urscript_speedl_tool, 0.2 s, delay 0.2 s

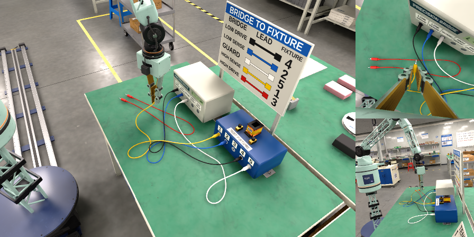R -100 746 880, -2 100 0, 79 2 -62, 11. Base. Camera 841, 0 71 71, 100 -1 0

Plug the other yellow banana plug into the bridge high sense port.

speedl(in_tool([0.147, 0.161, 0.043, 0.01, 0.04, 0.58]), a=5)
rq_move(255)
set_base([0.000, 0.000, 0.00])
